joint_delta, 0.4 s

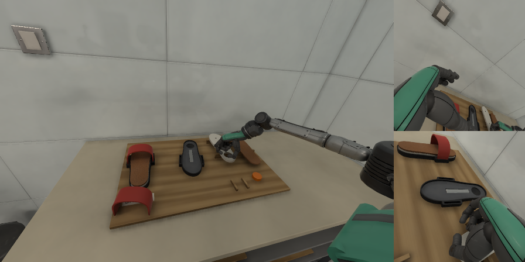R joints 92 83 -91 82 123 -57 -38, 509 -445 870, -11 20 -97, 88 48 0, 11, tips 17 28 107, 17 65 108, 6 43 74, -10 40 66, -21 39 60. L joints 57 35 -4 101 86 -73 61, 566 156 1194, -3 -97 -23, -100 2 3, 96, tips 15 12 123, 21 -106 124, 4 -106 125, -13 -107 122, -28 -104 102. Torso joints 203. Head -31 21. Camera 159 -49 1276, 72 -49 -49, -51 -85 9

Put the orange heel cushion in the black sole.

R475637498562540545582501t500500500i500500500m500500500l500500500
